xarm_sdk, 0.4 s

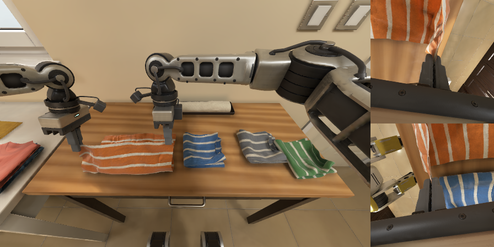R 368 52 932, -29 -1 -96, 96 -1 -29, 2. L 352 334 919, -35 9 -93, -94 -3 35, 2. Base. Head 0 46. Camera 121 0 1259, 70 0 -72, 0 -100 0
right.set_servo_cartesian([368.3, 52.0, 932.2, -163.0, 0.8, 89.5])
right.set_gripper_position(13)
left.set_servo_cartesian([351.6, 333.9, 919.3, 159.3, 5.4, -90.1])
left.set_gripper_position(14)
base.move(0.0, 0.0, 0.0)
head.move(0.0, 45.8)

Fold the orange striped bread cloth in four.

right.set_servo_cartesian([427.7, 56.2, 903.7, -167.2, 0.9, 89.5])
right.set_gripper_position(0)
left.set_servo_cartesian([408.9, 338.4, 893.6, 159.6, 5.4, -90.1])
left.set_gripper_position(16)
